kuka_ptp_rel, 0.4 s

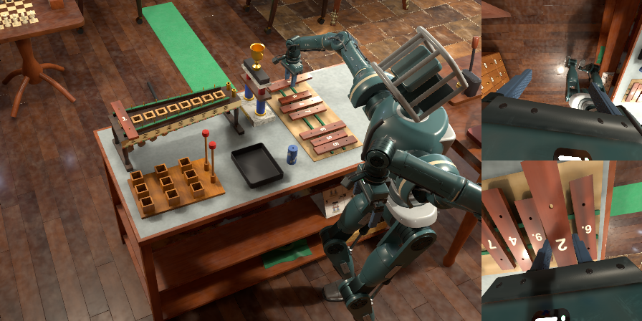R joints 45 94 -91 45 -51 61 -76, 177 -778 75, 0 0 -100, 30 -95 0, 39. L joints 3 126 30 117 -42 98 -141, 292 297 459, 0 0 -100, 0 -100 0, 110. Torso joints 443. Base. Camera 839 1134 1577, -16 -68 -71, -98 20 2

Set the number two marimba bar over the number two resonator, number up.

R: PTP_REL {A1 6.61, A2 10.07, A3 16.28, A4 7.61, A5 -16.87, A6 16.67, A7 -12.58}
R: GRIP(31.4)
L: PTP_REL {A1 0.01, A2 0.08, A3 0.06, A4 -0.09, A5 0.09, A6 0.07, A7 -0.02}
